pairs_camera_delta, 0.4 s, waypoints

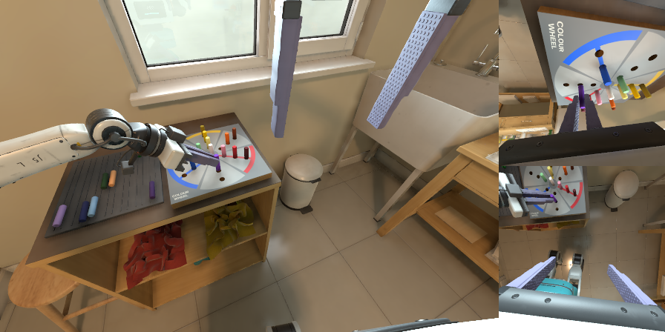R 105 -59 239, 0 70 71, 99 -10 10, 128. L -110 -18 544, 56 19 80, -61 -56 56, 13. Base. Camera 452, 0 -70 -71

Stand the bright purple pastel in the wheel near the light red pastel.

L: position x=+0 y=+14 z=+13 grip=-4 | base forward=+0 left=+0 turn_left=+0.0
